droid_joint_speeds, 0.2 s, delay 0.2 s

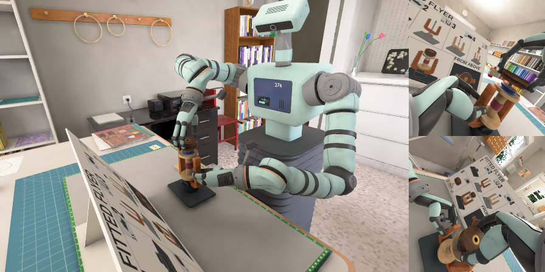R joints 107 31 -82 81 -126 74 -145, 564 65 189, -1 -2 -100, 91 42 -1, 49, tips 13 8 105, 17 70 105, 3 70 105. L joints 29 23 -4 96 91 -59 52, 562 111 109, 1 -97 -26, -100 -1 -1, 5, tips 11 -28 104, 14 -53 105, 5 -37 53. Torso joints 249. Base. Camera 851 541 426, -55 -75 -37, -80 60 -3

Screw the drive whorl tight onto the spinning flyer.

[0.23, -0.27, -0.19, -0.14, -0.41, 0.72, 0.92, 0.57, 0.000, 0.000, 0.000, 0.000, 0.000, 0.000, 0.000, 0.000, 0.000, 0.01, 0.01, 0.00, 0.01, 0.00, 0.00, 0.02, 1.00, 0.000, 0.000, 0.000, 0.000, 0.000, 0.000, 0.000, 0.000, 0.000, -0.005, 0.000, 0.000, 0.00]
